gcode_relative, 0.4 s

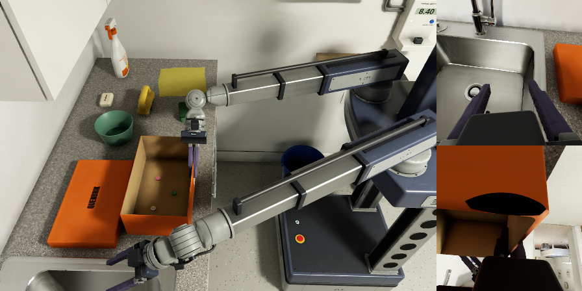R 713 217 103, 1 75 -66, -100 0 -1, 2. L 889 554 119, 80 12 -59, 21 -97 8, 60. Camera 620 862 945, 1 -68 -74, -100 -2 1

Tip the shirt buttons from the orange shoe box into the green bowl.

T1 G91 G1 X-1.2 Y-21.5 Z3.9 A0.4 B-11.0 C-2.9 S0.0
